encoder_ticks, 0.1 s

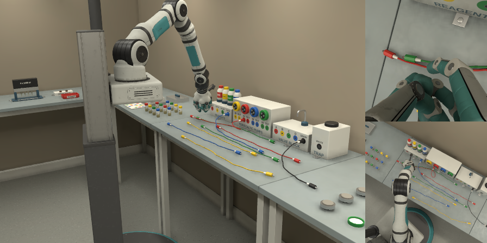R joints -40 55 96 -106 -15 -97, 517 460 66, 16 44 -88, -36 -80 -47, 22, tips 0 31 91, 15 -5 147, -3 -10 126, 8 -12 109, -16 -5 147. Torso joints 767. Base. Camera -124 -1477 578, 25 93 -27, 96 -27 -3
1596,2674,3141,842,1882,946,22,0,31,91,15,-5,147,-3,-10,126,8,-12,109,-16,-5,147,767,0,0,2048

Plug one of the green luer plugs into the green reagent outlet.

1639,2718,3088,821,1756,789,32,0,28,100,15,-5,147,-13,-18,109,12,-17,93,-16,-4,146,767,0,0,2048
